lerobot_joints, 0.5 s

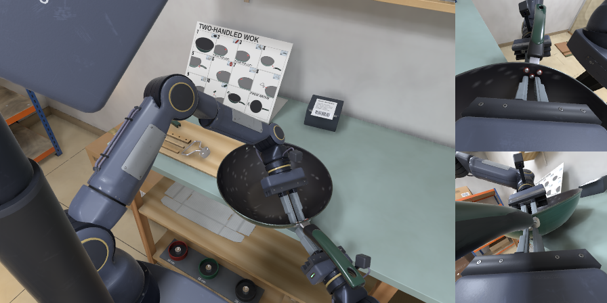R joints 72 71 41 120 63 40 18, 424 -129 55, 54 84 7, 81 -50 -29, 7. L joints -10 66 9 72 27 71 63, 448 -101 67, -52 -66 -55, -81 58 8, 13. Torso joints 527. Base. Camera -70 -199 746, 64 38 -67, 51 -86 0
{"right_j1.pos": 71.6, "right_j2.pos": 71.4, "right_j3.pos": 40.5, "right_j4.pos": 120.1, "right_j5.pos": 62.9, "right_j6.pos": 40.0, "right_j7.pos": 18.1, "right_grip.pos": 6, "left_j1.pos": -9.9, "left_j2.pos": 65.7, "left_j3.pos": 8.6, "left_j4.pos": 71.9, "left_j5.pos": 27.2, "left_j6.pos": 71.4, "left_j7.pos": 63.1, "left_grip.pos": 12, "t1.pos": 527.0, "forward.pos": 0.0, "left.pos": 0.0, "turn_left.pos": 0.0}

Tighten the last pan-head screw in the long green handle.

{"right_j1.pos": 71.6, "right_j2.pos": 71.5, "right_j3.pos": 40.6, "right_j4.pos": 120.1, "right_j5.pos": 63.0, "right_j6.pos": 39.9, "right_j7.pos": 18.0, "right_grip.pos": 4, "left_j1.pos": -12.6, "left_j2.pos": 67.6, "left_j3.pos": 4.7, "left_j4.pos": 68.1, "left_j5.pos": 29.1, "left_j6.pos": 77.3, "left_j7.pos": 79.3, "left_grip.pos": 8, "t1.pos": 527.1, "forward.pos": 0.1, "left.pos": 0.1, "turn_left.pos": 0.0}
